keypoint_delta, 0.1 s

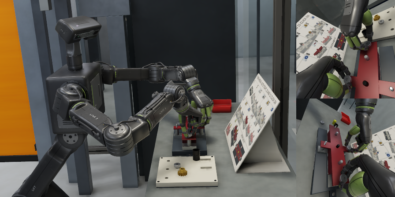R 119 614 1567, 0 100 -1, 63 0 78, 16, tips 15 31 124, 24 62 125, 6 61 124, -10 41 57, -21 40 52. L 181 614 1687, 0 100 1, -53 0 85, 16, tips 16 -32 123, 24 -64 125, 6 -63 124, -10 -41 57, -21 -41 52. Base. Camera 703, -2 28 96, 100 7 0

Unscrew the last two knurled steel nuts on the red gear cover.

R501500500517500508482500492t501518494i498489496m500493497r500500500l500500500 L501500500501500481497500518t502484495i498509498m500508497r499500499l500499498 B500500500
